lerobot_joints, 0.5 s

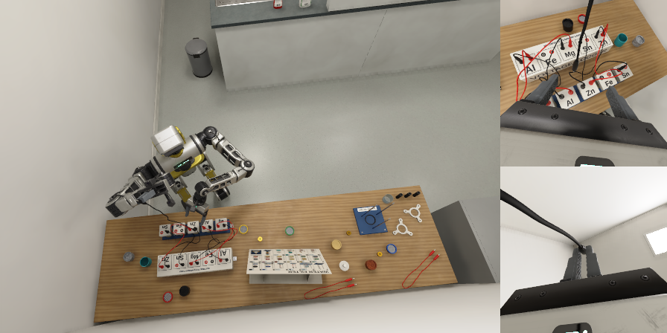R joints 134 30 -86 96 -11 -91 -98, 422 -192 1571, 49 -44 76, 36 89 28, 11. L joints 85 14 -67 107 74 -76 26, 407 -112 1042, 27 -58 -77, -91 -42 0, 90. Torso joints 361. Base. Camera 907 4 2467, -37 20 -91, 56 82 -5
{"right_j1.pos": 134.4, "right_j2.pos": 30.3, "right_j3.pos": -85.5, "right_j4.pos": 96.1, "right_j5.pos": -11.2, "right_j6.pos": -91.2, "right_j7.pos": -97.6, "right_grip.pos": 10, "left_j1.pos": 84.6, "left_j2.pos": 14.1, "left_j3.pos": -67.5, "left_j4.pos": 107.4, "left_j5.pos": 73.6, "left_j6.pos": -75.8, "left_j7.pos": 26.2, "left_grip.pos": 82, "t1.pos": 361.5, "forward.pos": 0.0, "left.pos": 0.0, "turn_left.pos": 0.0}

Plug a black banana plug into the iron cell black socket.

{"right_j1.pos": 134.4, "right_j2.pos": 30.2, "right_j3.pos": -85.5, "right_j4.pos": 96.0, "right_j5.pos": -11.2, "right_j6.pos": -91.2, "right_j7.pos": -97.6, "right_grip.pos": 0, "left_j1.pos": 84.6, "left_j2.pos": 14.1, "left_j3.pos": -67.5, "left_j4.pos": 107.4, "left_j5.pos": 73.6, "left_j6.pos": -75.8, "left_j7.pos": 26.2, "left_grip.pos": 82, "t1.pos": 361.5, "forward.pos": 0.0, "left.pos": 0.0, "turn_left.pos": 0.0}
